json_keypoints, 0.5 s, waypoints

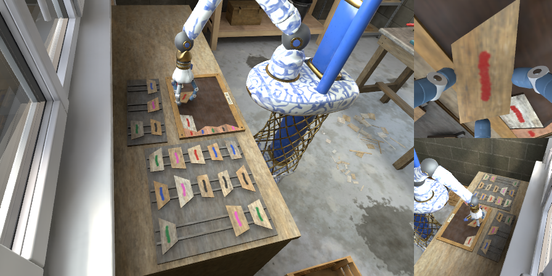R 527 -6 53, 3 15 -99, -49 87 12, 63, tips 0 -38 147, 34 20 146, -36 20 147. Base. Camera 699 837 781, -23 -61 -76, -96 25 10
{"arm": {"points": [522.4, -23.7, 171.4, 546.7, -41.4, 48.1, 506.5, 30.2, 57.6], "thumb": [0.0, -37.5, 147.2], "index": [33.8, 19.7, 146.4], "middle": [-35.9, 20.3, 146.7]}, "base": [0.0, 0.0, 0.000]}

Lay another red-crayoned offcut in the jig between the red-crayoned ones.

{"arm": {"points": [508.9, -76.6, 159.6, 542.5, -73.5, 39.5, 485.2, -37.6, 43.5], "thumb": [0.0, -34.7, 146.7], "index": [31.0, 15.8, 145.6], "middle": [-35.7, 20.1, 146.7]}, "base": [0.0, 0.2, 0.000]}
